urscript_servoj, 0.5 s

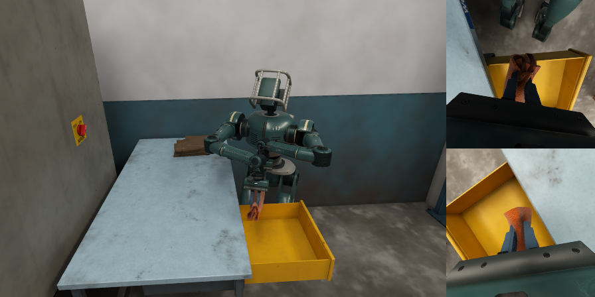R joints 90 2 -90 79 -109 82 68, 521 75 904, 33 6 -94, 16 -99 0, 15. L joints 94 23 -91 129 90 -89 -64, 290 36 905, 6 0 -100, -16 99 -1, 16. Torso joints 328. Base. Camera 1579 398 1686, -83 -38 -41, -41 91 -1
servoj([1.5623, 0.0433, -1.5687, 1.3716, -1.8952, 1.4366, 1.1912]) # right
rq_move(220) # right
servoj([1.6362, 0.3965, -1.5918, 2.2516, 1.5663, -1.5470, -1.1255]) # left
rq_move(218) # left
set_torso([0.328])
set_base([0.000, 0.000, 0.0000])

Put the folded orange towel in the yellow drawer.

servoj([1.5621, 0.0457, -1.5684, 1.3741, -1.8958, 1.4337, 1.1872]) # right
rq_move(235) # right
servoj([1.6360, 0.3954, -1.5916, 2.2504, 1.5675, -1.5475, -1.1209]) # left
rq_move(235) # left
set_base([0.020, 0.019, 0.2701])
